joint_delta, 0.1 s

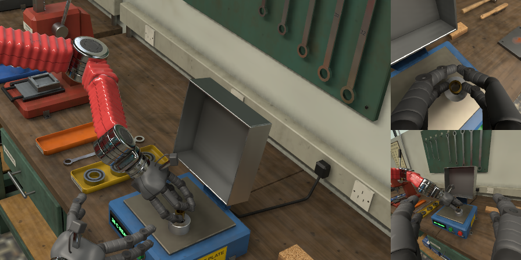R joints 31 24 -3 98 100 -74 42, 558 -135 349, 27 96 -7, 96 -27 -6, 126, tips 18 -74 147, 18 74 147, -18 74 147, -18 -74 147. L joints 73 34 -89 99 -152 72 -9, 650 149 159, 72 7 -69, 9 -100 0, 0, tips 18 8 146, 18 -5 146, -18 -18 146, -18 18 146. Torso joints 518. Camera 794 -931 1124, -10 82 -56, 98 18 8

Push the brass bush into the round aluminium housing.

L499496500495499499500500t500497499i500503498m500504499r500496498
